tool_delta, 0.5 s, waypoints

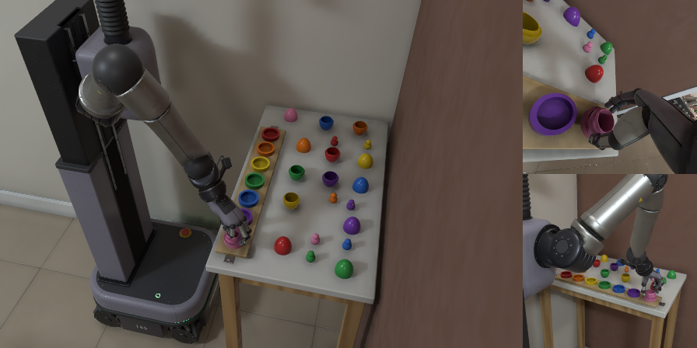R -65 934 752, -1 100 -1, 72 0 -69, 50, tips 13 8 104, 20 70 105, 6 70 105, -9 35 51. Base. Camera 1796, 0 70 72, 100 0 0

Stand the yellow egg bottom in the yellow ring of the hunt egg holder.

R582513474500500482503t500499500i500502500m500502500r500499504 B500500500
